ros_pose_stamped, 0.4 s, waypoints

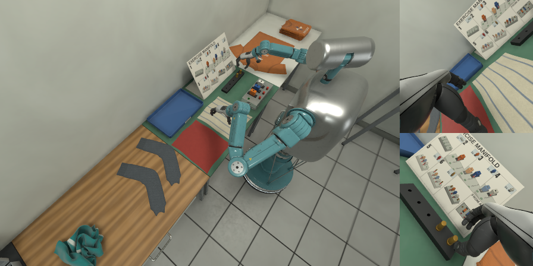R 596 -272 93, 7 2 -100, 97 21 7, 42, tips 15 18 124, 24 75 125, 6 75 126. L 425 259 158, 0 0 -100, -100 0 0, 96, tips 15 12 123, 21 -106 124, 4 -106 125. Base. Camera 141 807 1064, 31 -37 -87, -78 -62 -1
right_pose: {position: {x: 0.5959, y: -0.2722, z: 0.0927}, orientation: {x: 0.627, y: 0.779, z: 0.030, w: 0.019}}
right_gripper: {position: 0.0416}
right_thumb: {thumb_x: 0.0152, thumb_y: 0.0185, thumb_z: 0.1242}
right_index: {index_x: 0.0240, index_y: 0.0750, index_z: 0.1252}
right_middle: {middle_x: 0.0061, middle_y: 0.0752, middle_z: 0.1256}
left_pose: {position: {x: 0.4253, y: 0.2590, z: 0.1583}, orientation: {x: -0.707, y: 0.707, z: 0.000, w: 0.000}}
left_gripper: {position: 0.0960}
left_thumb: {thumb_x: 0.0152, thumb_y: 0.0120, thumb_z: 0.1231}
left_index: {index_x: 0.0212, index_y: -0.1056, index_z: 0.1242}
left_middle: {middle_x: 0.0041, middle_y: -0.1062, middle_z: 0.1253}
base: {forward: 0.0000, left: 0.0000, turn_left: 0.000}

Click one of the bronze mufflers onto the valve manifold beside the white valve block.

right_pose: {position: {x: 0.5961, y: -0.2721, z: 0.0799}, orientation: {x: 0.642, y: 0.766, z: 0.031, w: 0.028}}
right_gripper: {position: 0.0422}
right_thumb: {thumb_x: 0.0152, thumb_y: 0.0184, thumb_z: 0.1242}
right_middle: {middle_x: 0.0062, middle_y: 0.0759, middle_z: 0.1248}
left_pose: {position: {x: 0.4252, y: 0.2592, z: 0.1582}, orientation: {x: -0.707, y: 0.707, z: 0.000, w: 0.000}}
